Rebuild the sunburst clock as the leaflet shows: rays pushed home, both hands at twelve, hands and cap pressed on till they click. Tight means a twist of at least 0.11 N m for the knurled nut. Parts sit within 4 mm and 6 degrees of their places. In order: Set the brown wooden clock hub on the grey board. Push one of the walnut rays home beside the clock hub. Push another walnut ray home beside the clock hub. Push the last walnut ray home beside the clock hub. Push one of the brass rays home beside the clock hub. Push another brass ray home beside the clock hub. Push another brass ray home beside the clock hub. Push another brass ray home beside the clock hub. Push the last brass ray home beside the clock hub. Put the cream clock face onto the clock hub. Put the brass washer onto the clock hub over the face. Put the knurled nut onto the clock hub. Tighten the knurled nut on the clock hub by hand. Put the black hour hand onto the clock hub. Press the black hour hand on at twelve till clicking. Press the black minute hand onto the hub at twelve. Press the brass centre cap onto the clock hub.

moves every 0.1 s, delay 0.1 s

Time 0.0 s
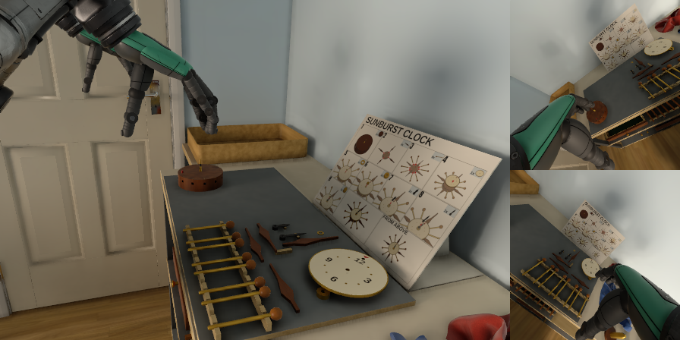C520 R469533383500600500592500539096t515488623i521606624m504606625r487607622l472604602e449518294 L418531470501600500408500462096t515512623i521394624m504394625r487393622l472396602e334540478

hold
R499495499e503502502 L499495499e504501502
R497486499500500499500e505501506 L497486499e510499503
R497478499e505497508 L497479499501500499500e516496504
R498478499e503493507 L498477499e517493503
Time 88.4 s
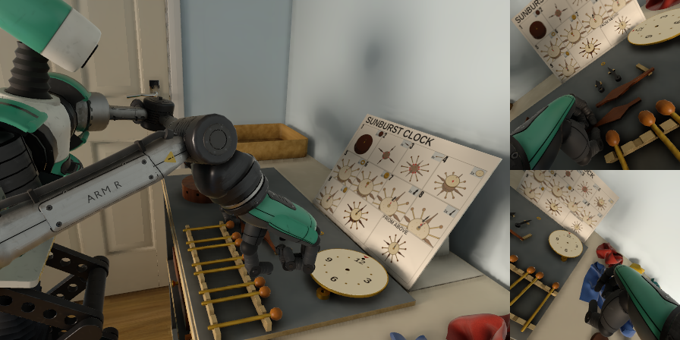C520 R511574352500600500595500530008t518531606i518563608m506544574r490540566l479539559e423549295 L496614454504600491404501471001t517466606i519445608m507456575r490460566l479461560e428559526

Lt501493497i501505497m500500498r500500499l500500499
Lt501486494i502510493m500500497r500500497l501500497
Lt502483491i503514490
L499500500i503514491m500500497r500500497
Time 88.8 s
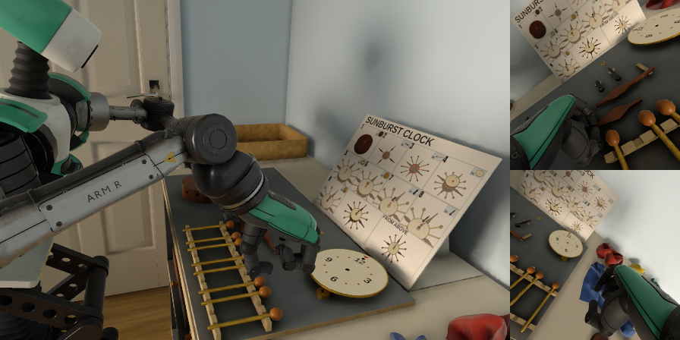C520 R511574352500600500595500530008t518531606i518563608m506544574r490540566l479539559e423549295 L496614454504600491404501471000t518464605i519446607m507456573r490460564l479461558e428559526

L499496499i503515491m500500497r500500497l501500498
L499491500m500500497l500500498
L499486500t502486493i503513492m500500497r500500497l500500498
L500484500t501491495i502509494m500500497r500500497l500500498
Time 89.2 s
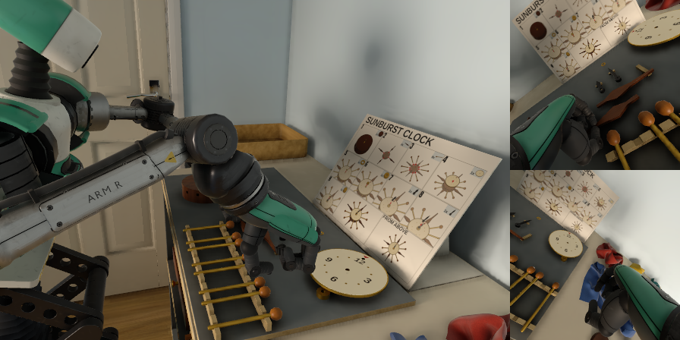C520 R511574352500600500595500530008t518531606i518563608m506544574r490540566l479539559e423549295 L496612454503600491404500471000t518463606i519447607m507456569r490460561l479461555e428558526

L500483500t500494497i501507496m500500497l500499498
L500487500m500500497r500499497l500499498
Lm500500497l500499498
Lm500500497l500499498
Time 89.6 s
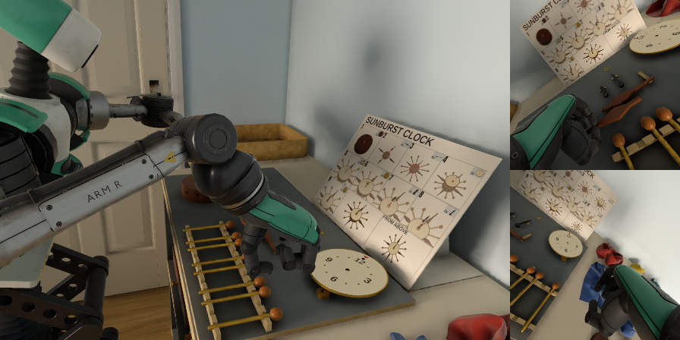C520 R511574352500600500595500530008t518531606i518563608m506544574r490540566l479539559e423549295 L496607454503600491404500471000t518463606i519447607m507456565r490460558l479460553e428556526

hold
Lm500499499r499499499l500499499
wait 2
R500499509 Lr500498499
R500498519499500500500
R500496534498500499500
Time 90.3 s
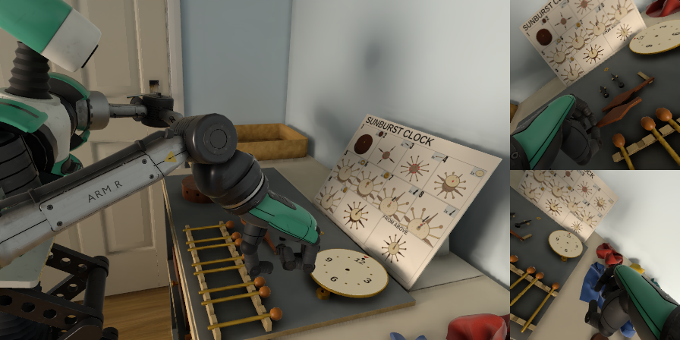C520 R511574353500600500596500530008t518531606i518563608m506544574r490540566l479539559e423549295 L496607453503600491404500471000t518463606i519447607m507455563r490458556l478458551e429556526

R500496546497500499500
R501495555497500499500
R501495560497500499500
R500494562497500499500e555486528
